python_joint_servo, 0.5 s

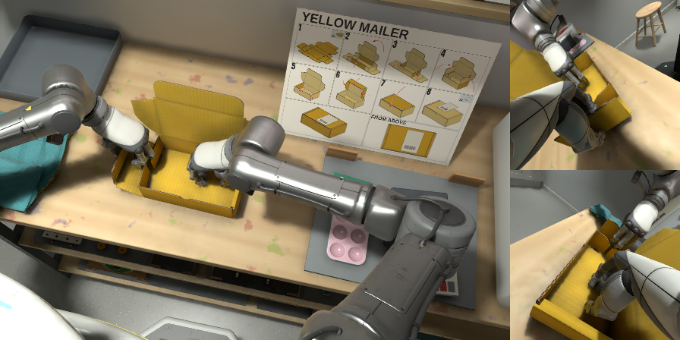R joints 49 42 -75 110 65 -45 -13, 512 -24 18, 1 -1 -100, 4 100 -1, 26, tips 15 26 134, 25 68 135, 7 70 135, -11 43 71. L joints 32 47 -46 114 74 -70 -36, 517 164 45, 1 9 -100, 3 100 9, 18, tips 15 -26 132, 24 -60 131, 6 -61 129, -11 -44 67. Torso joints 805. Base. Camera 101 -188 969, 43 7 -90, 20 -98 2
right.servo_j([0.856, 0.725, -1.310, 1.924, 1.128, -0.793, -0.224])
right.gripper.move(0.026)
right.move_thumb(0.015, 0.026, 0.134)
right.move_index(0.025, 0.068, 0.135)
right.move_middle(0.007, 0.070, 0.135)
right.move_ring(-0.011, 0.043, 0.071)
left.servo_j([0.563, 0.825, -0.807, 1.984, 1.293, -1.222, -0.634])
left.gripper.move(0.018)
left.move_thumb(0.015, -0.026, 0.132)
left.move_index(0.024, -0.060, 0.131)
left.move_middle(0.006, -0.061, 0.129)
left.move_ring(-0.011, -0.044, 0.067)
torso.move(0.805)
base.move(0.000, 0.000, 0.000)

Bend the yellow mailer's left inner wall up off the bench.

right.servo_j([0.840, 0.720, -1.316, 1.906, 1.135, -0.771, -0.245])
right.gripper.move(0.025)
right.move_thumb(0.016, 0.032, 0.134)
right.move_index(0.026, 0.074, 0.136)
right.move_middle(0.007, 0.072, 0.135)
right.move_ring(-0.011, 0.044, 0.072)
left.servo_j([0.566, 0.816, -0.810, 1.980, 1.294, -1.220, -0.629])
left.gripper.move(0.027)
left.move_thumb(0.014, -0.026, 0.133)
left.move_index(0.025, -0.071, 0.135)
left.move_middle(0.006, -0.070, 0.134)
left.move_ring(-0.011, -0.045, 0.063)
torso.move(0.803)
base.move(0.000, 0.000, -0.001)
